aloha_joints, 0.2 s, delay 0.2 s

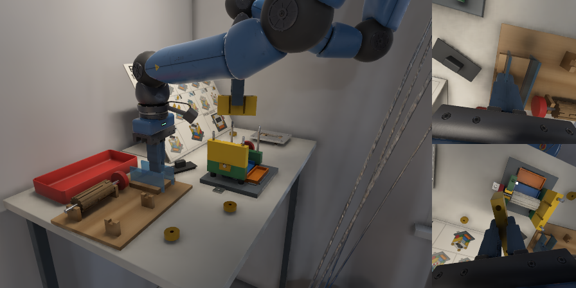R joints -28 6 105 0 -110 -2, 420 -36 187, 1 0 -100, -50 87 0, 15. L joints -8 19 60 0 -80 11, 537 151 46, 0 0 -100, -5 100 0, 3. Torso joints 808. Base. Camera 129 626 326, 44 -83 -34, -88 -47 2
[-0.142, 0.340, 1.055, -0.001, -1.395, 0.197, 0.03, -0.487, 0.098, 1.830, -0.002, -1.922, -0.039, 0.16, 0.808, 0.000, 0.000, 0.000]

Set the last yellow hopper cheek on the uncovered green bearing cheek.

[-0.142, 0.340, 1.054, -0.001, -1.394, 0.197, 0.00, -0.526, 0.042, 1.894, -0.004, -1.933, 0.480, 0.07, 0.808, 0.000, 0.000, 0.000]
